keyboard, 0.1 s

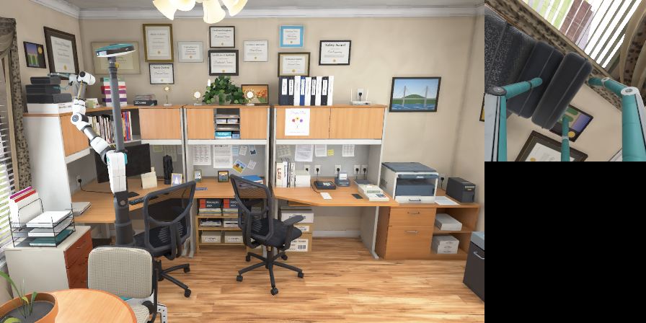R -1528 -46 2662, -100 0 4, 0 -100 0, 110, tips 0 -61 200, 53 31 200, -53 31 200. Base. Camera 1145, 0 24 97, 100 0 0

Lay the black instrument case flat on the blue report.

> a1 x1
